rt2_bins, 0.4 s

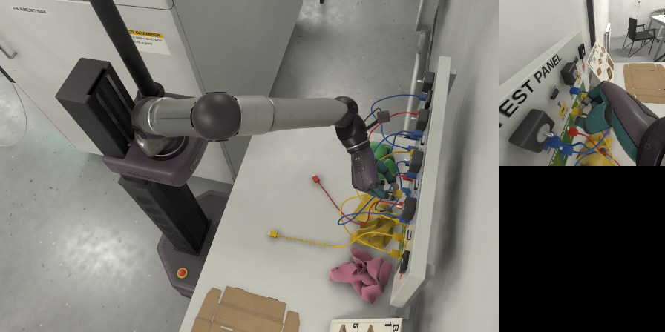R 703 -13 308, 72 -2 -69, -3 -100 0, 5, tips 16 33 124, 16 61 125, 7 45 62, -10 43 56, -22 42 51. Base. Camera 635 -531 1276, -27 45 -85, 94 30 -14

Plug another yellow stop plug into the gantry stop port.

0 139 127 128 121 137 130 255 128 126 129 127 129 129 128 128 128 128 128 128 128 128 128 128 128 128
